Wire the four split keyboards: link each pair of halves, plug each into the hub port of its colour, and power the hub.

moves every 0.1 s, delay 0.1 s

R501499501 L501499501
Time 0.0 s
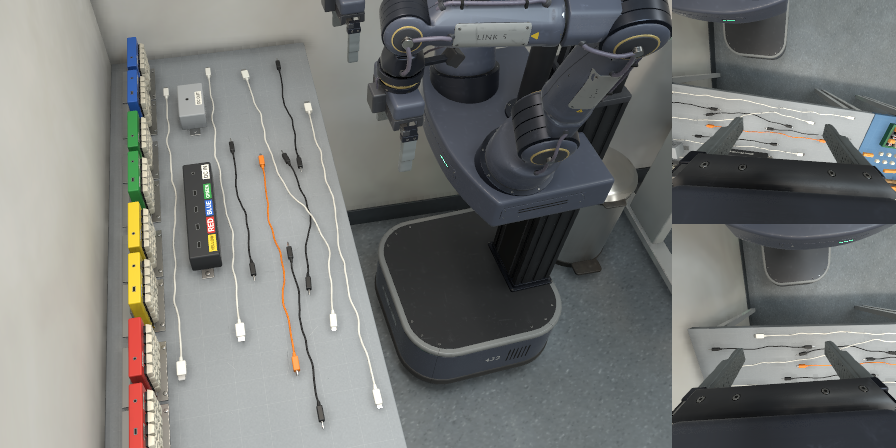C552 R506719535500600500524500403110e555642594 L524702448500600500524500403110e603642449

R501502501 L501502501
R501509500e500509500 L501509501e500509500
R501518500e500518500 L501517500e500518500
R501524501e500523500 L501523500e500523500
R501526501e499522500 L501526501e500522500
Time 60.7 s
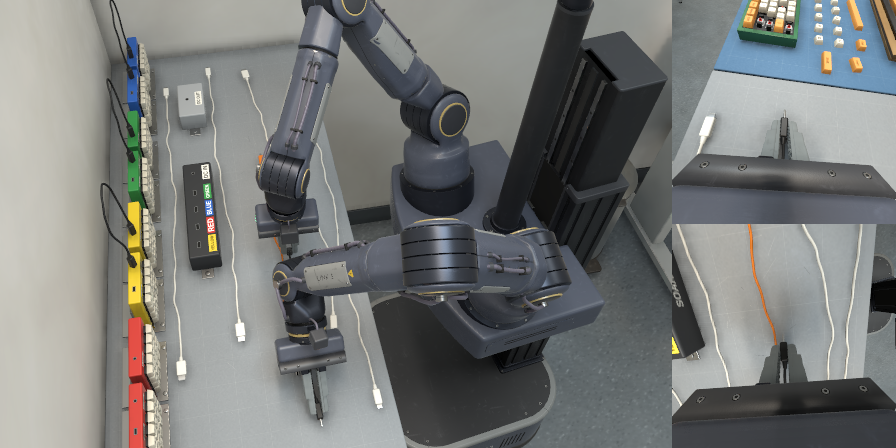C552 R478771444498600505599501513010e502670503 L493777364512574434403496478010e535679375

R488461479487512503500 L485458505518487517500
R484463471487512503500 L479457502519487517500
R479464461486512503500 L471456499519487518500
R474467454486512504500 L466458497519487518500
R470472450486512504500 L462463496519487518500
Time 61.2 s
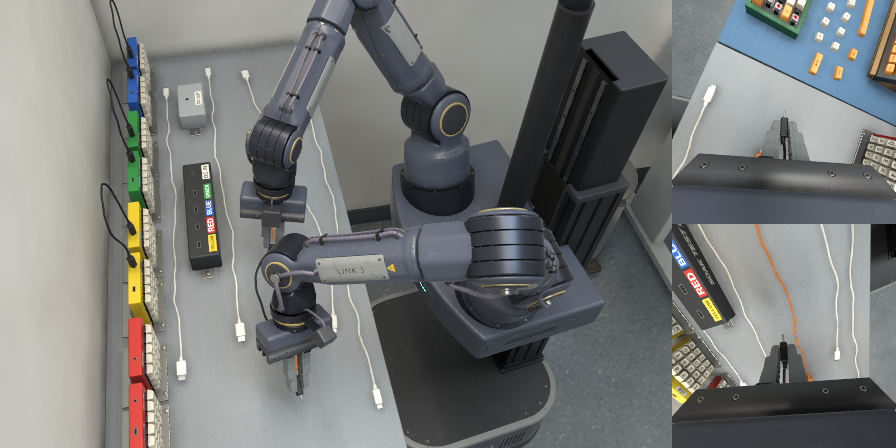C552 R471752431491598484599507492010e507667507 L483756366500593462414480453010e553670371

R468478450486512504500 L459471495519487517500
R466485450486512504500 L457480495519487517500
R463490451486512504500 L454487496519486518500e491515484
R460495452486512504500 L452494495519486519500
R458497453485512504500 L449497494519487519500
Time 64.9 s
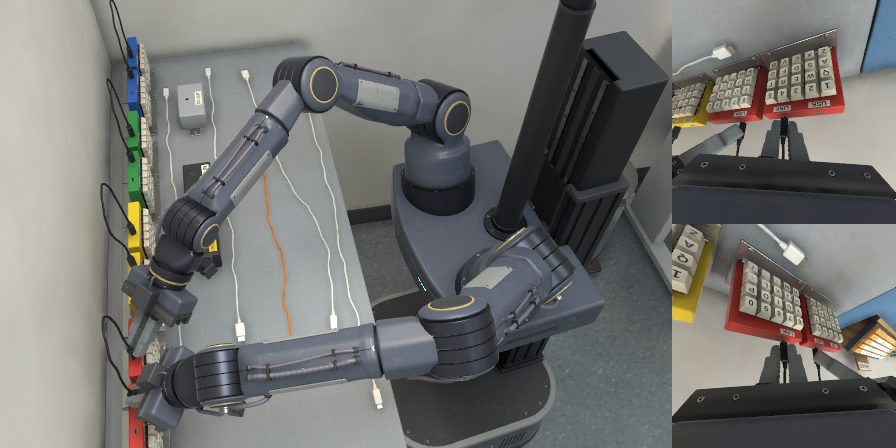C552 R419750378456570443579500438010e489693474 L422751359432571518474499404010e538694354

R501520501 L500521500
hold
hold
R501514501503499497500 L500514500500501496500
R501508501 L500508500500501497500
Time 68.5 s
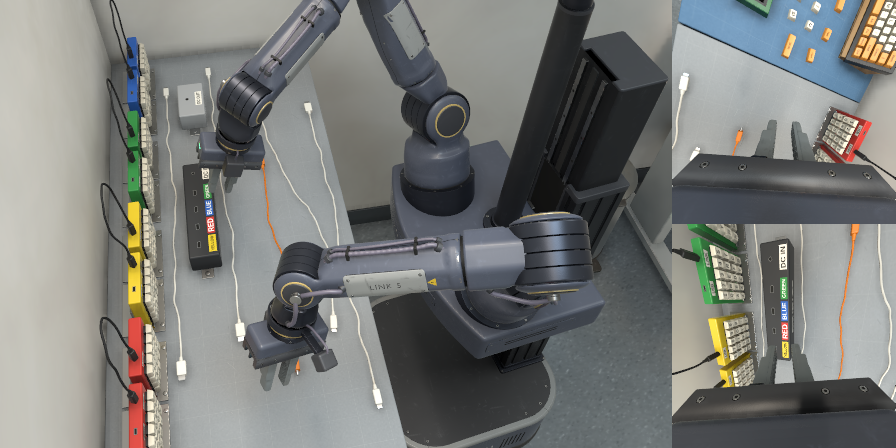C552 R447745463468595504592529527020e513664518 L479744361480595476412472461020e566667369

R518502563522484503500 L539502502482515488500
R516503557520485502500 L535502502484514489500
R512502543516489501500 L527502502488510491500
R508501528510493501500 L517501501492506494500
R503500514505497500500 L508501500496503497500
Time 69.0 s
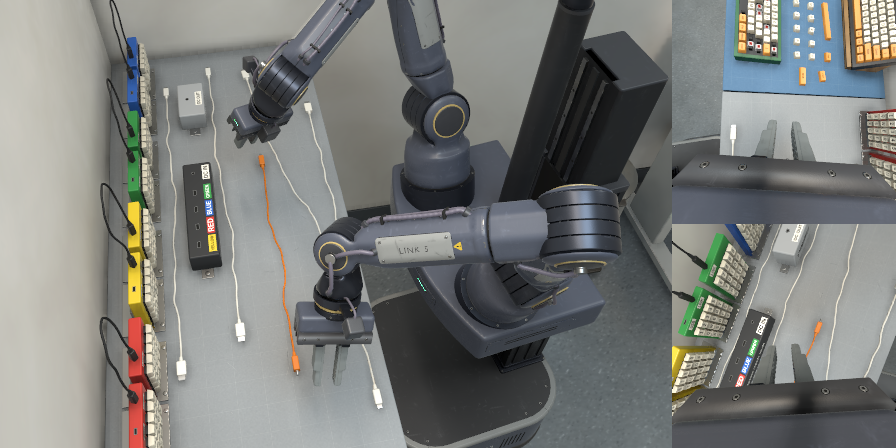C552 R456746494460587528578517560020e528660528 L498746362490587452402484492020e573663374

R502500505502499500500
hold
L501499501
hold
hold
L501500500
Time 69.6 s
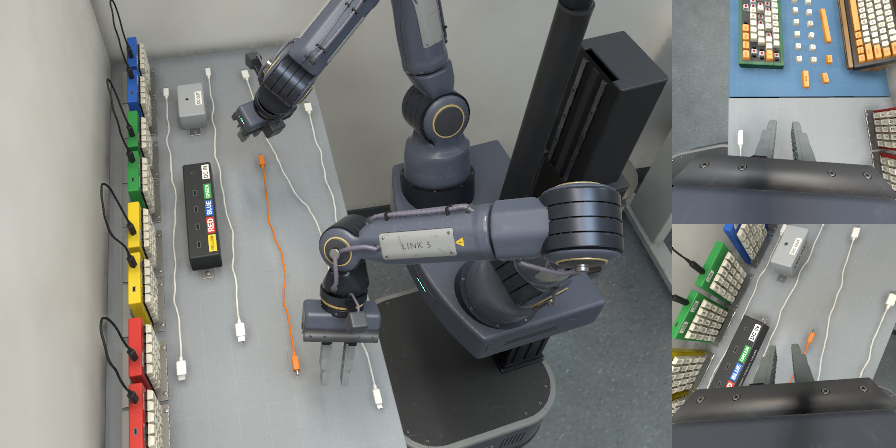C552 R456746497459586531576514563020e530660529 L499746362491586449401487495020e574663375

hold
hold
L501499500
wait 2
B499496498
B498484491
B496468482
B493455475
B492449471
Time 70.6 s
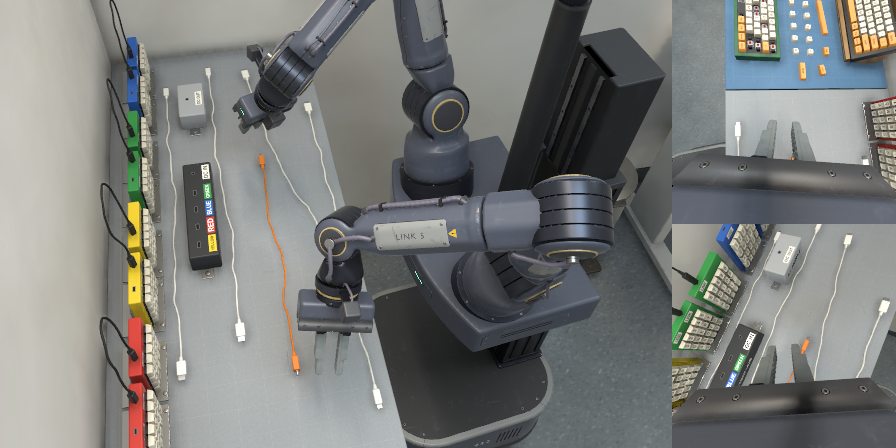C552 R456746506460586532578514561020e530660537 L496746370489586450401486498020e570663382

B492447470
B493453473
B495466481
B497481489
hold
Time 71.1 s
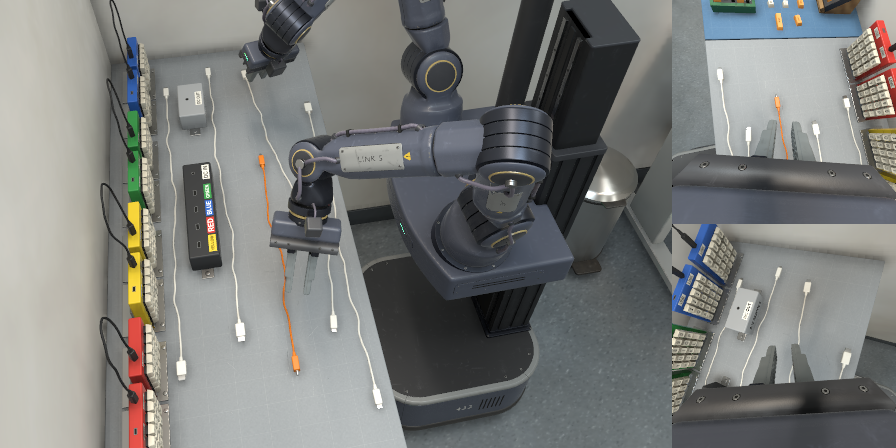C552 R458747545463586535583514553020e534660566 L484746406485586450401487508020e559663408

hold
hold
hold
hold
hold
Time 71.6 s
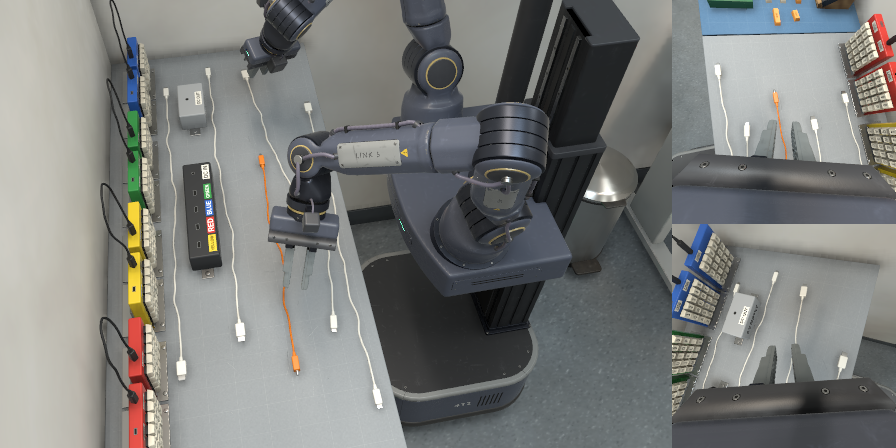C552 R458746546463586536584514553020e535660568 L483746407484586451401487508020e559663409

hold
R493502502500500500508 L494502498500500500509
R483506505 L485506496
R469512510 L471512492
R457515513 L460516489
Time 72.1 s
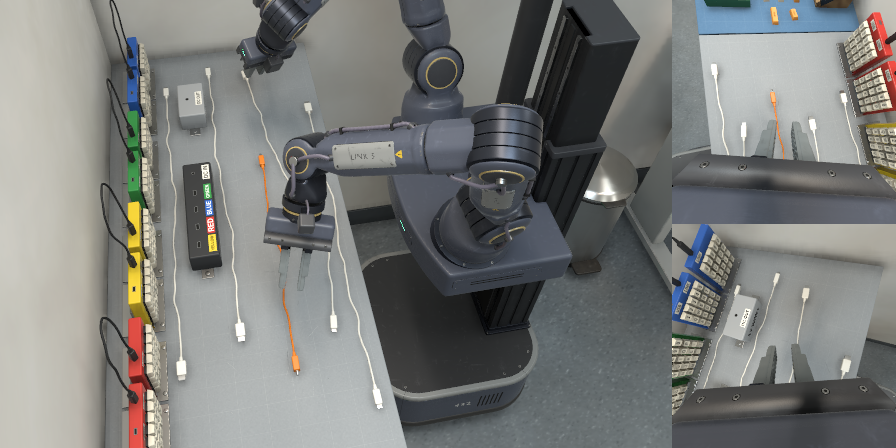C552 R455748547463586536584514553020e532661567 L480747406484586451401487508020e555664409

R450517515 L454518488
R447519516 L452519487
R448519516 L452519487500501501500
R447519516 L451519486
R449517515 L454518487
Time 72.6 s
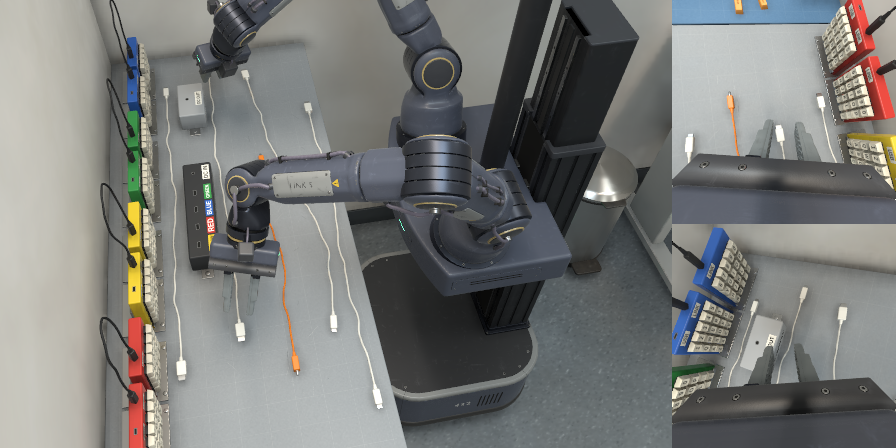C552 R428757555464586536584513553028e511669564 L456757400484586451401487508029e533675405

R453516514 L457516488
R465512511 L468512492e474525499
R477507507 L479507494500500501500
R489502503 L491503496
hold
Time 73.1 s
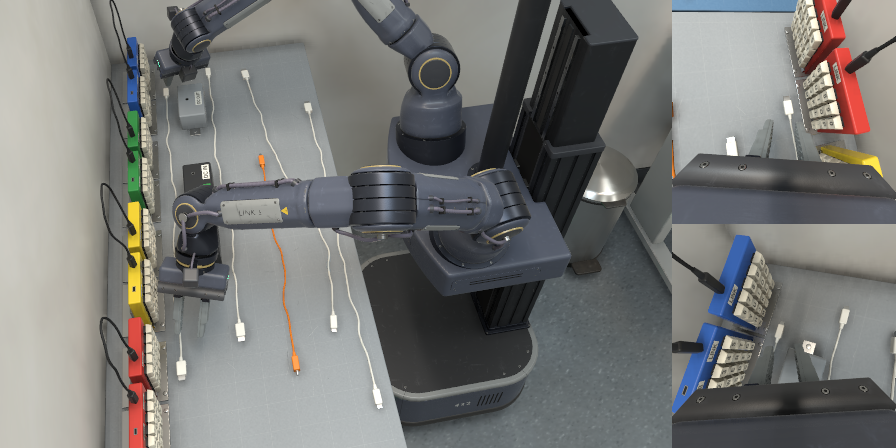C552 R407765561464586536584513553028e496681563 L436765394484586451401487508029e517688405

R501499500
hold
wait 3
R501499499
hold
hold
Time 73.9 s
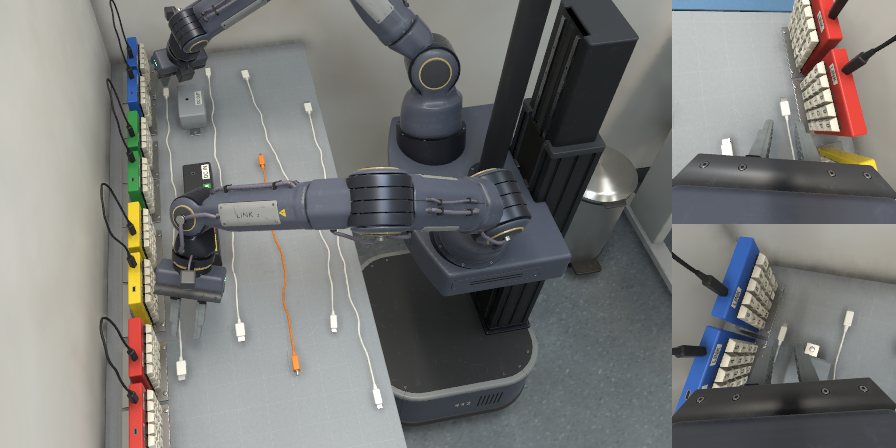C552 R406765561463586536584514553028e495681563 L435765394484586451401486509029e517688405

hold
R499504503500500501503 L499504496496500501504
R496510506501500503500 L498511491492501501500
R491518510501501505500 L496520486487501502500
R488522512500501506500 L494523482483501502500
R486530515500500505500 L494522485486501501500
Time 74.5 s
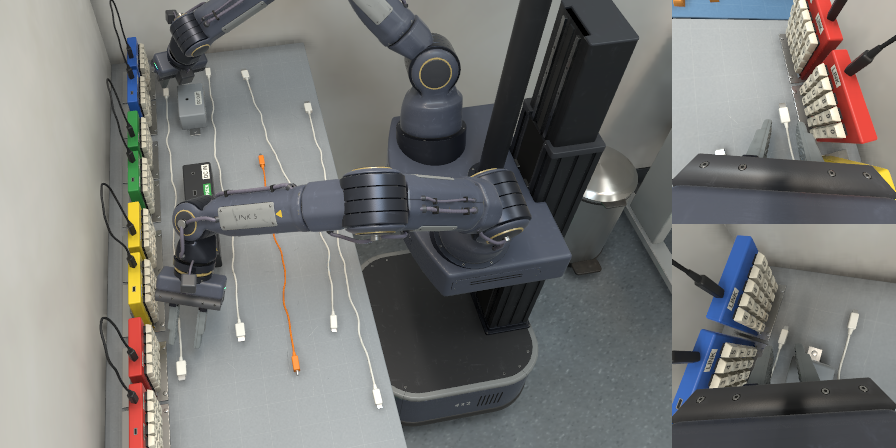C552 R404768563460584537584517552029e494682563 L434770390482580442402485511033e514690407

R484537517501500503500 L493518491491500501500
R496504502499500500500 L498495506502500499500
hold
L502491504503500500500
hold
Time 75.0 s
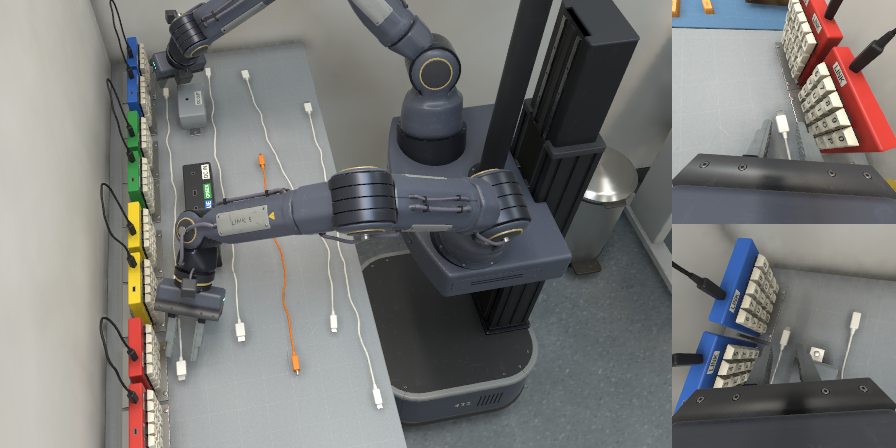C552 R403768563460584537584517551031e493683562 L433774388481574435402486513033e511692409

hold
R502497500 L502499499498500501497
L502500497496500501500
L502503495496500501500
L501505493496499501500
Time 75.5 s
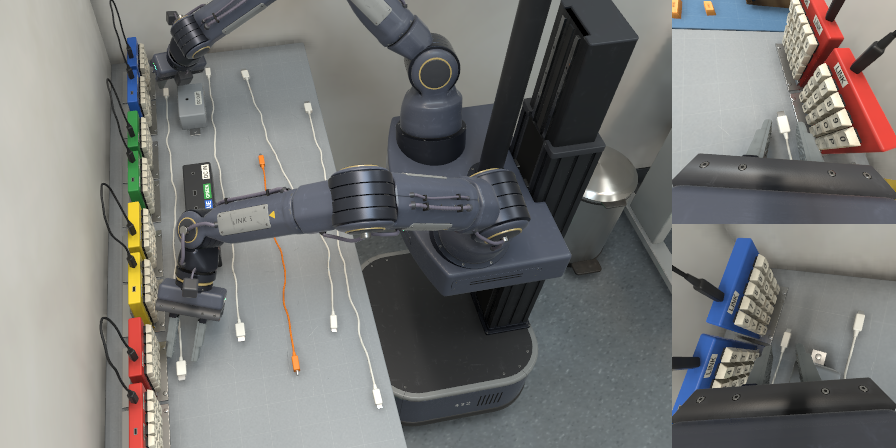C552 R403769563459583536583519552031e494683562 L433774387481572434402486513033e511692409

L500508494
L499509496
L499507498
L499504499
hold
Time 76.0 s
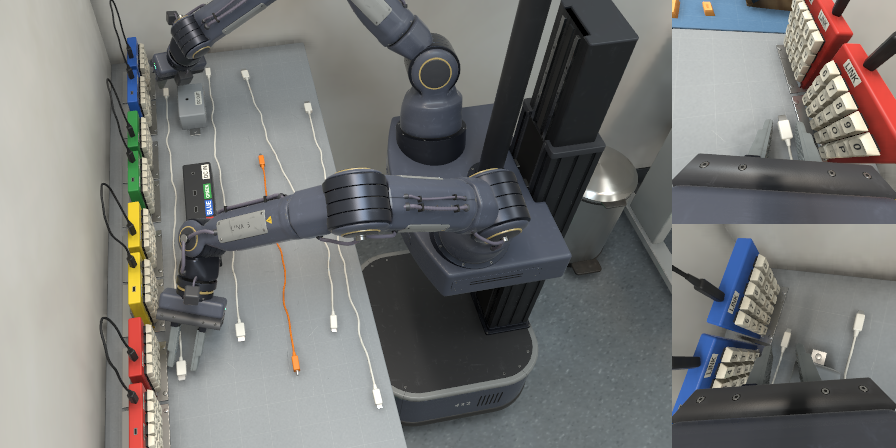C552 R403769563458583536583519552031e494683562 L433778384481570431402485513030e509695410

L501500500
L501500500500500500470
hold
hold
hold
hold
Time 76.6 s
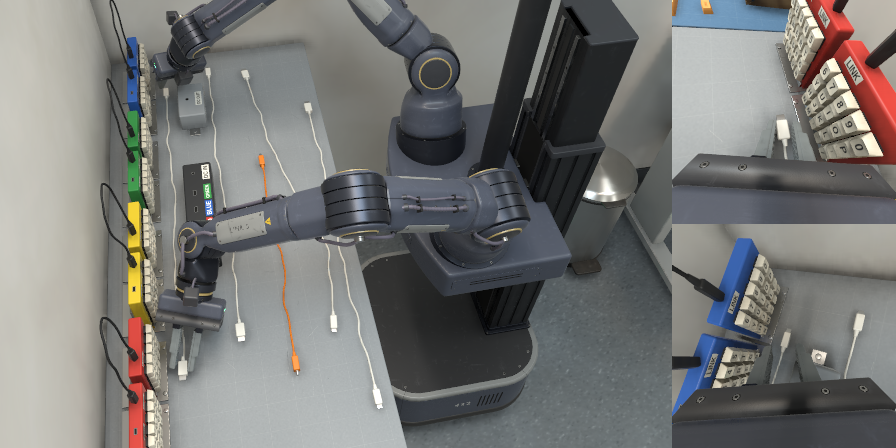C552 R403769563458583536583519552031e494683562 L432778384481570431402485513017e508695410

hold
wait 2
R503491500501500499493 L504496497500499499500
R505482498501501498500 L507493492500496498500
R508476493501501497500 L512489482500492498500
R510476486502501496500 L518489473501489497500
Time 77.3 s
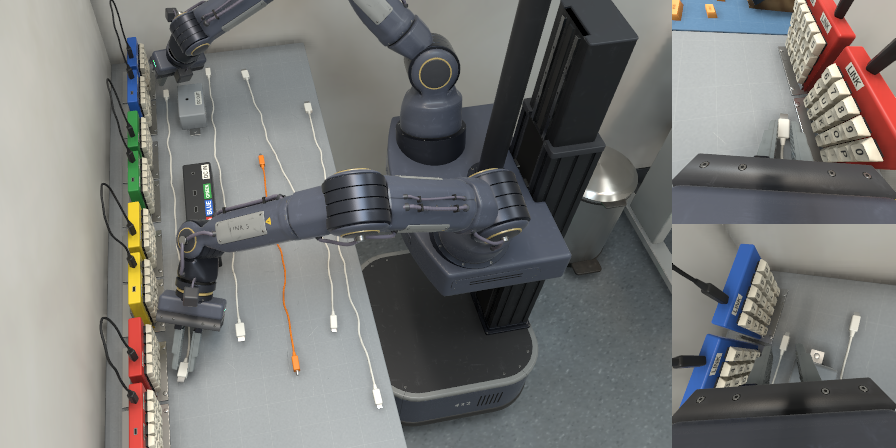C552 R404766563460584537584517552031e495681562 L433777383483570431401487510016e509695410

R511485473502502494500 L524491463501487496500
R511495458502502494500 L527496457500486495500e505506484
R512504447503502494500 L528499456500487495500
R513507441503502495500 L528500456500488496500
R513511439502502496500 L526499459500490496500
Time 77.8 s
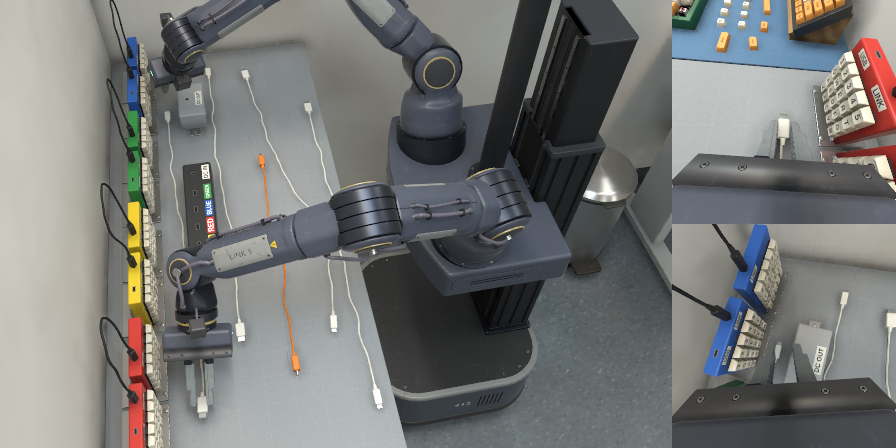C552 R409760546469586541587507550024e493681553 L445774364505571430401495487016e512695403

R512512441501501497500 L524500462500492497500
R509510457501501497500 L518500473500494498500
R506507472 L512499483500496499500
R503504487 L506498493
hold
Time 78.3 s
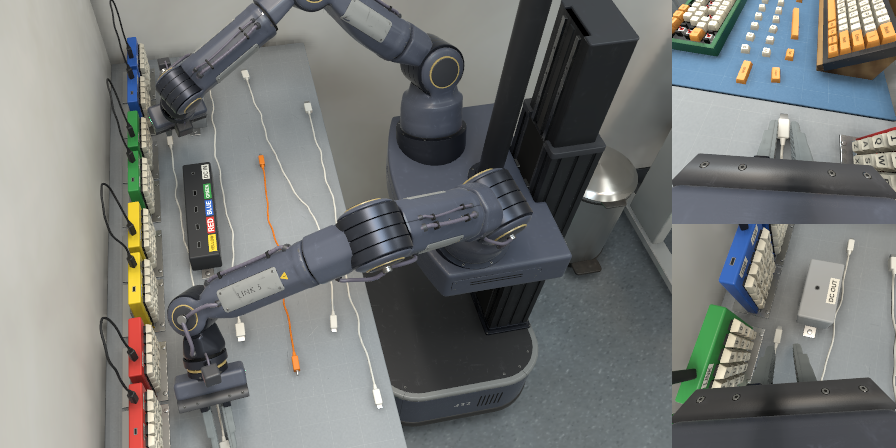C552 R414765520475586545588501548024e488686537 L456775346518571432403499474016e515697397

hold
hold
hold
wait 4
R498505504503498502503
R494512507507495504500
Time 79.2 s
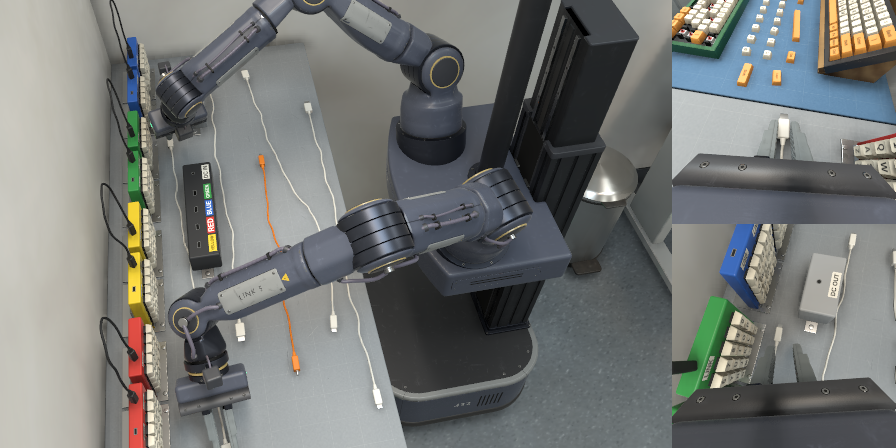C552 R414766518475586544588501548024e488686536 L456774346518571432403499474016e515697397

R489520511512492507500
R487523513514491509500e492513488
R490522511511493507500
R493517509506496504500
R496511507503498502500
